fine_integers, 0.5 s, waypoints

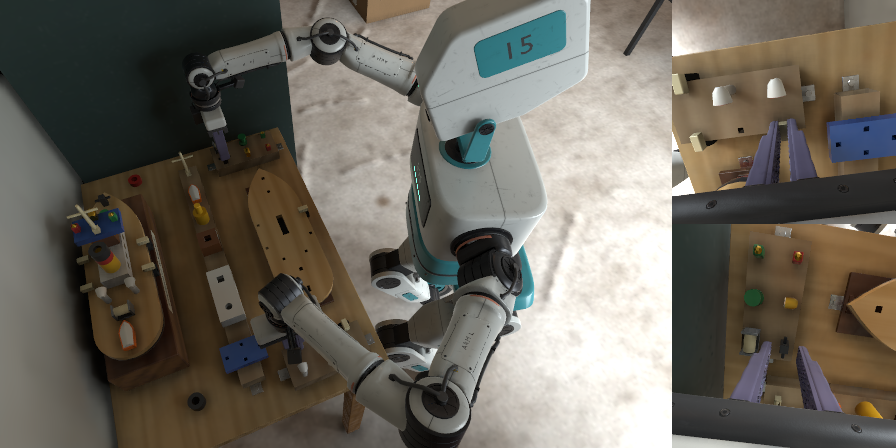R 620 -248 84, 0 0 -100, -35 94 0, 35. L 423 284 47, -1 0 -100, 93 35 -1, 11. Base. Camera 346 599 1011, -2 -54 -84, -100 4 0
62045,-24799,8391,-5572,30902,-42,3543,42257,28352,4707,-17815,-25813,136,1089,0,0,0

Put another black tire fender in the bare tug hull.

62059,-24812,8417,-5571,30902,-44,3543,42743,26972,10047,-16211,-26855,86,0,-9,-3,-2
